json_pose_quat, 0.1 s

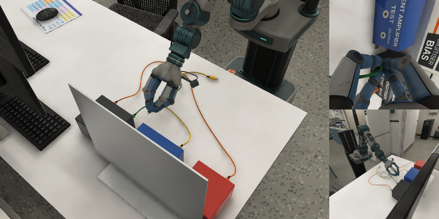R 776 25 100, 80 9 -59, 53 -58 62, 8, tips 0 -18 156, 9 0 157, 0 9 157, -16 0 156. Camera 1213 536 994, -41 -42 -81, -68 73 -4
{"arm": {"position": [0.776, 0.025, 0.100], "rotation": [0.171, 0.785, 0.426, 0.417], "gripper": 0.008, "thumb": [0.000, -0.018, 0.156], "index": [0.009, 0.000, 0.157], "middle": [0.000, 0.009, 0.157], "ring": [-0.016, 0.000, 0.156]}}

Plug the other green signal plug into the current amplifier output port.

{"arm": {"position": [0.772, 0.059, 0.069], "rotation": [0.161, 0.797, 0.378, 0.442], "gripper": 0.000, "thumb": [0.000, 0.001, 0.145], "index": [-0.023, 0.000, 0.134], "middle": [0.000, -0.022, 0.134], "ring": [0.013, 0.000, 0.137]}}
